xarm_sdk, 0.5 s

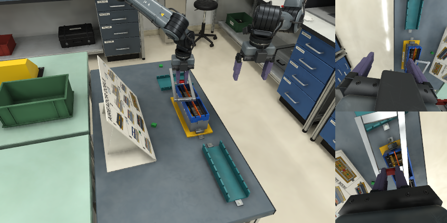R 263 -273 1001, -1 0 -100, -3 100 0, 25. L 461 -53 1154, 0 0 -100, 0 -100 0, 94. Base. Camera 1167 -388 1631, -74 4 -67, 5 100 1
right.set_servo_cartesian([262.6, -273.4, 1001.0, 179.8, -0.4, -178.0])
right.set_gripper_position(224)
left.set_servo_cartesian([461.1, -52.6, 1154.0, -179.9, 0.0, 0.0])
left.set_gripper_position(850)
base.move(0.0, 0.0, 0.0)

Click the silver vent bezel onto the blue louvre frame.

right.set_servo_cartesian([333.8, -233.7, 983.6, 180.1, -0.2, -168.0])
right.set_gripper_position(0)
left.set_servo_cartesian([461.0, -52.7, 1154.1, -180.0, 0.0, 0.0])
base.move(-0.1, 0.0, 0.0)
